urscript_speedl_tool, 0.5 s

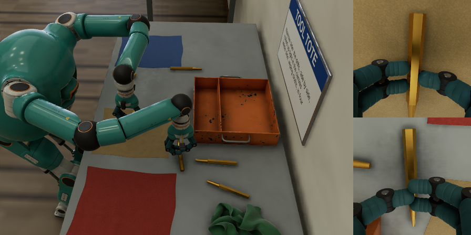R 12 991 800, -1 100 -1, -99 -1 -12, 0, tips 0 -6 129, 12 4 130, -12 4 130. L -188 994 960, 0 100 0, 96 0 -26, 9, tips 0 15 130, 12 -11 131, -12 -11 130. Base. Camera 1022, 0 71 70, 100 0 0

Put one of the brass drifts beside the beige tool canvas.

speedl(in_tool([0.000, 0.000, 0.000, 0.00, 0.00, 0.00]), a=5) # right
rq_move(255) # right
set_thumb([0.000, 0.000, 0.000]) # right
set_index([0.000, 0.000, 0.000]) # right
set_middle([0.000, 0.000, 0.000]) # right
speedl(in_tool([-0.039, -0.023, 0.006, 0.00, 0.01, -0.34]), a=5) # left
rq_move(255) # left
set_thumb([0.000, 0.000, 0.000]) # left
set_index([0.000, 0.000, 0.000]) # left
set_middle([0.000, 0.000, 0.000]) # left
set_base([0.000, 0.000, 0.000])
